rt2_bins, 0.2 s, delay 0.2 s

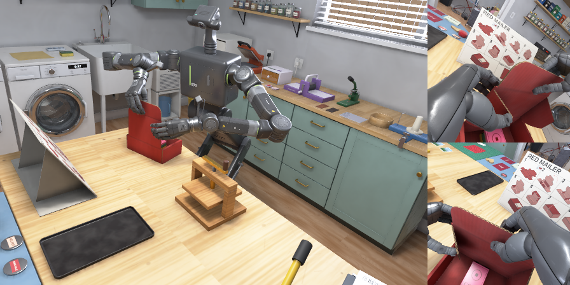R 497 -12 997, 0 38 -92, 99 10 4, 0, tips 17 41 123, 21 53 125, 5 52 124, -13 50 121, -28 49 109. L 490 67 954, 3 -95 -31, -100 -1 -7, 48, tips 15 -13 125, 21 -76 126, 4 -76 126, -12 -77 122, -27 -79 109. Base. Camera 1421 884 1522, -77 -44 -46, -54 84 10

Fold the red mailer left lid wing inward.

0 128 128 128 128 128 128 255 128 128 128 128 128 128 128 128 128 128 128 128 128 128 128 128 128 128 128 128 128 143 128 127 128 128 128 128 128 128 128 128 128 128 128 128 128 128 128 128
